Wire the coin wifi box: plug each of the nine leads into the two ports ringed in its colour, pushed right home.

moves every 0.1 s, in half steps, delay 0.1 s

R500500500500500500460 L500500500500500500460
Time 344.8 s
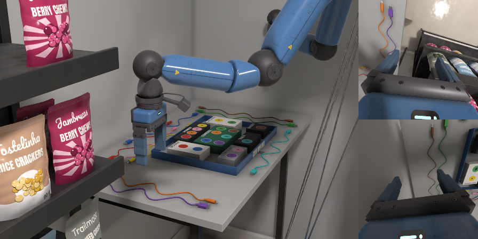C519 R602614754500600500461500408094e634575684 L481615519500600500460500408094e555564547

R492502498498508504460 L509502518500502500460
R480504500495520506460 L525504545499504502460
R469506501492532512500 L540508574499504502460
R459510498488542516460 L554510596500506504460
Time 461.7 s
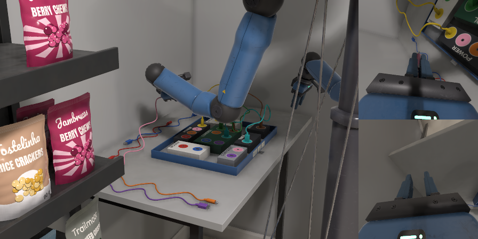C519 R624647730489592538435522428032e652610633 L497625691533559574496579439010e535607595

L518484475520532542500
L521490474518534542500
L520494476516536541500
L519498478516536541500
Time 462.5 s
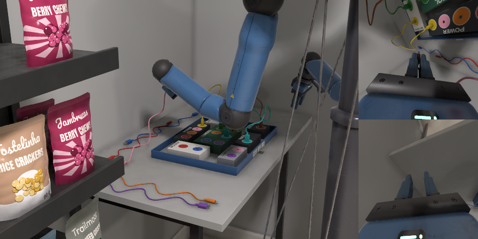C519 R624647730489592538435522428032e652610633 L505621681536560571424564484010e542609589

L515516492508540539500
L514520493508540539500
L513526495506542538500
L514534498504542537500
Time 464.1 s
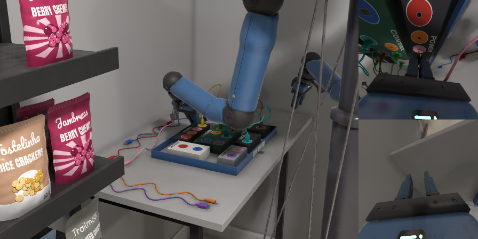C519 R624647730489592538435522428032e652610633 L514647676536581546421500562010e544610590

L500514504501498503500
L500514504
L500512500499500502500
L500512500
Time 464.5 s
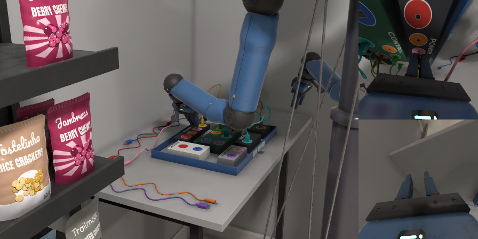C519 R624647730489592538435522428032e652610633 L514649677535581546421500561010e545610589

L500514500
hold
hold
hold
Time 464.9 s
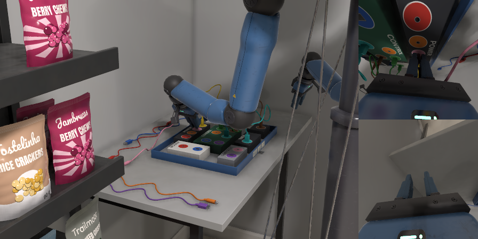C519 R624647730489592538435522428032e652610633 L514650676535581547421499561010e545610589

hold
hold
L498514499497500501500
L497522501
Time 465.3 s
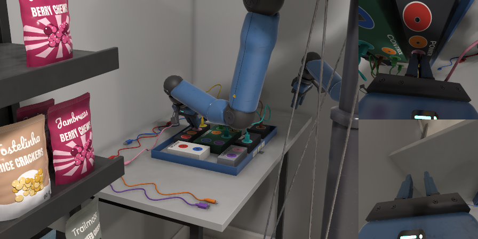C519 R624647730489592538435522428032e652610633 L514650676535581546421499561010e545610589

L497522501
L496522498496498503500
hold
L496520498
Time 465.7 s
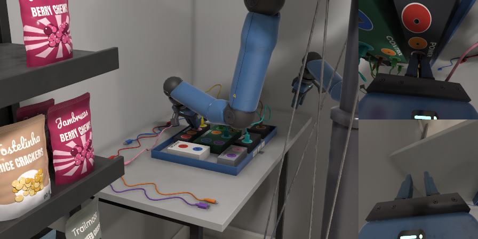C519 R625647730489592538435522428032e652610633 L514651677536581547421499562010e545610590

L498514499
L498506499
L497500501497500501500
L497498501
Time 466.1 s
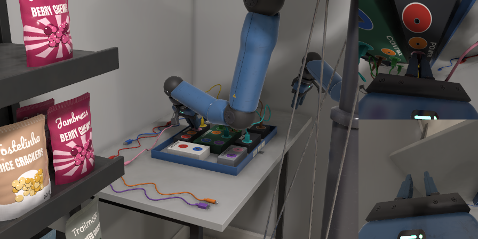C519 R624647730489592538435522428032e652610633 L514651677535581546421499561010e545610589

hold
hold
L498500499
L498502499500500500515
hold
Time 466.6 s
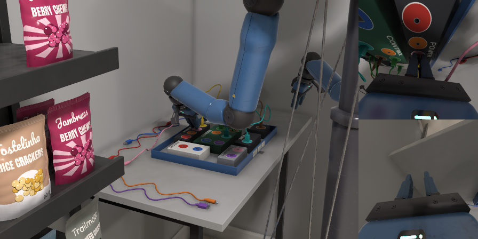C519 R624647730489592538435522428032e652610633 L514651677536582545421500562010e545610590

hold
L500502500
L501498498
L494482490
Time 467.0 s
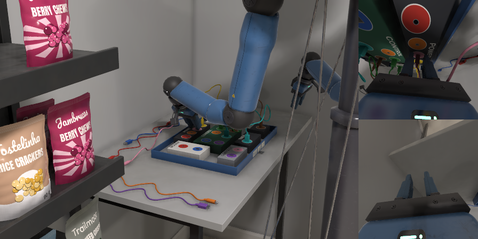C519 R624647730489592538435522428032e652610633 L513651677536582545421500562025e545610590

L488464479
L486444465499498506500
L486430449498494514500
L492424437494486528500
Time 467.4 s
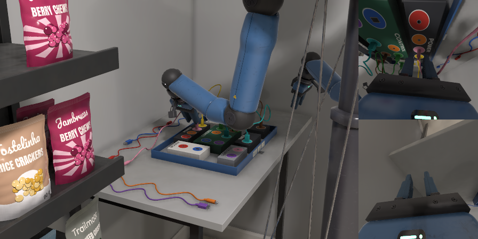C519 R624647730489592538435522428032e652610633 L511642671532583545421497561025e545610588

L500424429489478541500
L505430434490474549500
L496440443488474550505
L451458453481480540500
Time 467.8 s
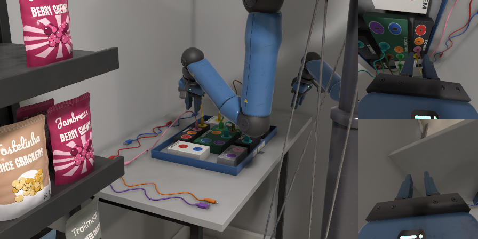C519 R624647730489592538435522428032e652610633 L510626656497591542416475548025e555612578

L405482458472486527500
L388514456459490521500
L395540451449492520500
L408552446445492518500
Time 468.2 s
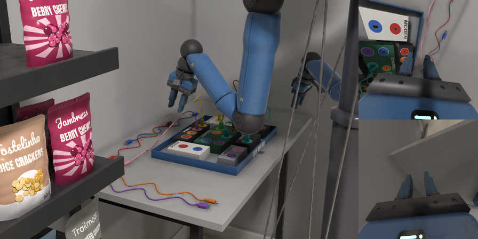C519 R624647730489592538435522428032e652610633 L494623647475594522417468546030e551611582

L420554445443490517500
L424552445441492517500
L426552445441492517500
L424552445441492517500
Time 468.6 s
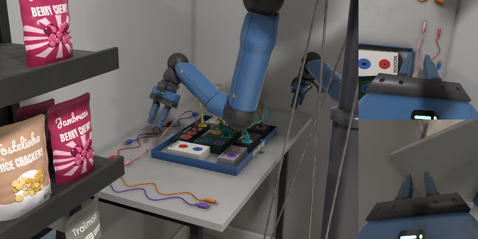C519 R624647730489592538435522428032e652610633 L473636633462589475417480552030e545610590

L426550445442494515500
L434546447445496514500
L442542450448498513500
L456534462457500511500
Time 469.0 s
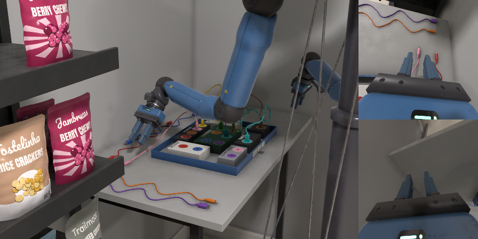C519 R624647730489592538435522428032e652610633 L458647621456566439416494554030e538607597

L472524476469502510500
L488514488484502506500
L497504496
hold
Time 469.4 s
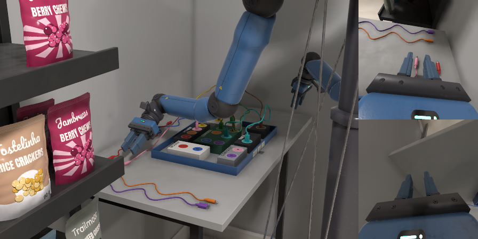C519 R624647730489592538435522428032e652610633 L453652617452550428416500555030e533605602

hold
L496522494
L493544488498502499500
L492544489
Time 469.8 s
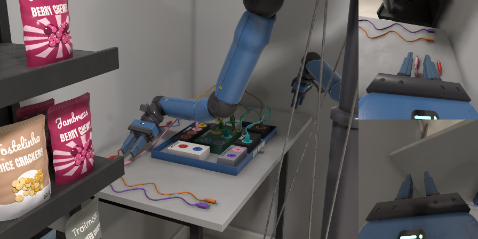C519 R624647730489592538435522428032e652610633 L452655616452550428417500555030e533605602

L495536496
L499520497
hold
hold
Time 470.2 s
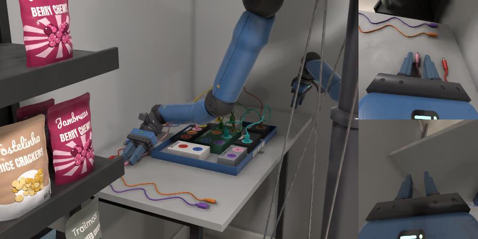C519 R624647730489592538435522428032e652610633 L451661615452550428417500556030e531604603

hold
hold
L500502500500496500500
L501504498500492500470
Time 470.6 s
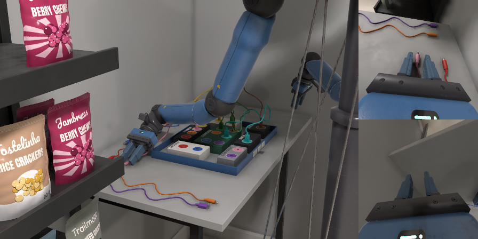C519 R624647730489592538435522428032e652610633 L451661615452550428417500555030e531604603

hold
hold
hold
L500504500
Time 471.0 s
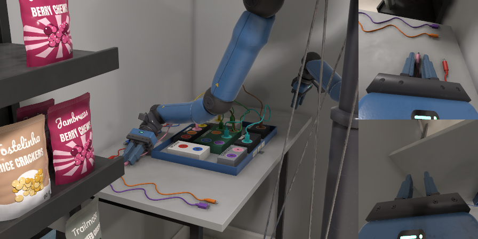C519 R624647730489592538435522428032e652610633 L452661614454549426415500553015e529603604

hold
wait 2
R498496499 L497500501
R498484499e500486500 L497490501e497484501
R498470499e500468500 L500472500e496466503
